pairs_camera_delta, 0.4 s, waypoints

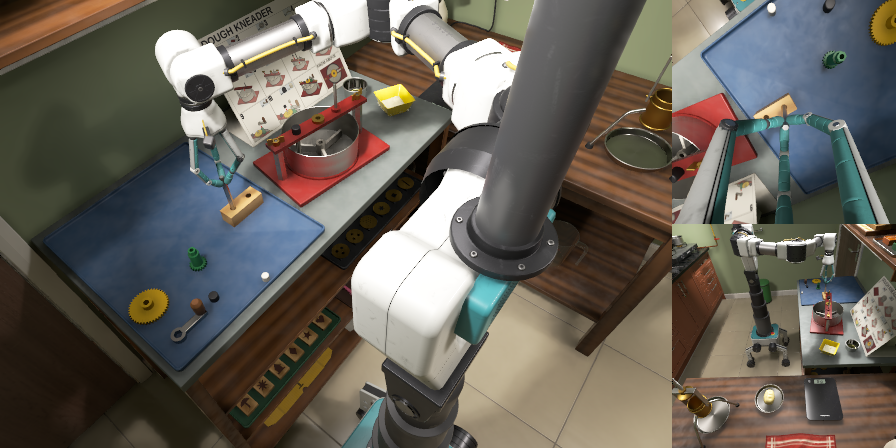R -248 -98 998, 5 63 77, -98 -11 15, 4, tips 0 -6 198, 8 5 199, -8 5 199. Base. Camera 1677, -5 -63 -78

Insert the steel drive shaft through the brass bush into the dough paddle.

position x=-1 y=-18 z=-21 grip=+34 thumb thumb_x=+0 thumb_y=+24 thumb_z=-11 index index_x=-33 index_y=-20 index_z=-18 middle middle_x=+33 middle_y=-20 middle_z=-18 | base forward=+0 left=+0 turn_left=+0.0
